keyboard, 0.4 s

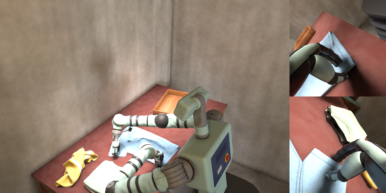R -198 1131 1261, 0 100 -1, -26 -1 -97, 34, tips 13 16 105, 18 62 105, 4 63 105. L 64 1129 1163, 4 100 5, -57 6 -82, 26, tips 13 -20 104, 18 -58 106, 4 -59 106. Base. Camera 1151, -1 50 87, 100 2 0

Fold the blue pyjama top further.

R> f3 w1 L> f5
